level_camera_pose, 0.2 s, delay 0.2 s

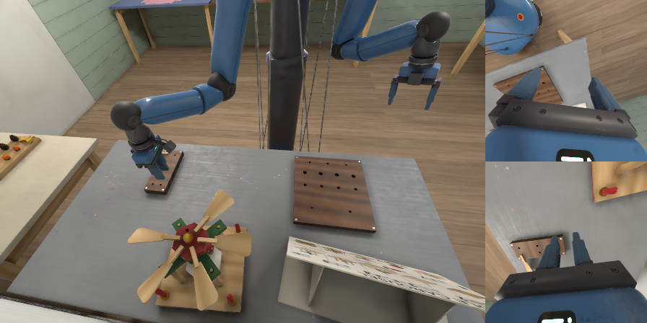R -309 553 452, 4 100 -2, -12 -1 -99, 27. L 522 488 645, 9 98 -17, 78 -18 -60, 94. Base. Camera 721, -6 76 65, 100 8 0
R423638363504600498488499401027 L631622411509598483578482440094 B500500500

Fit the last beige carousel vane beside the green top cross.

R414646385503600499486499401027
